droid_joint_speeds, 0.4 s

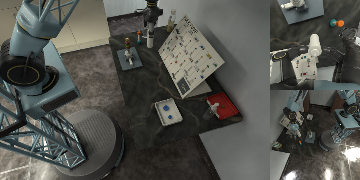R joints 10 44 30 99 -29 46 -23, 734 133 906, -1 0 -100, 54 84 -1, 35, tips 0 -31 158, 30 95 176, 0 28 160, -30 103 174. Torso joints 512. Camera 202 -561 1551, 27 48 -83, 84 -54 -4

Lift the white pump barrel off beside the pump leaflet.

[-0.16, 0.15, -0.24, -0.11, 0.11, -0.15, 0.58, 0.87, 0.000, 0.000, 0.000, 0.000, 0.000, 0.000, 0.000, 0.000, 0.000, 0.000, 0.000, 0.000, 0.000]
